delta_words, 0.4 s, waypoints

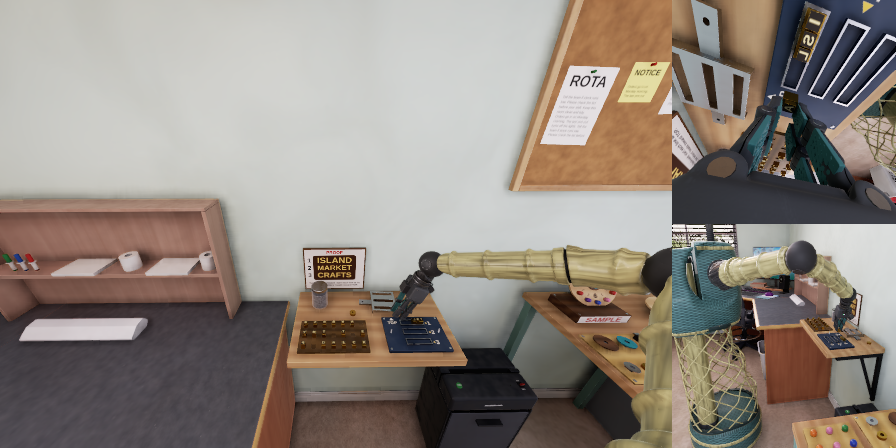R 240 652 638, -38 93 -1, 1 0 -100, 17. Base. Camera 728, 0 41 91, 100 0 0

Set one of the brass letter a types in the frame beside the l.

R right 30 down 18 away 3 tipaway 0 close 8 B500500500
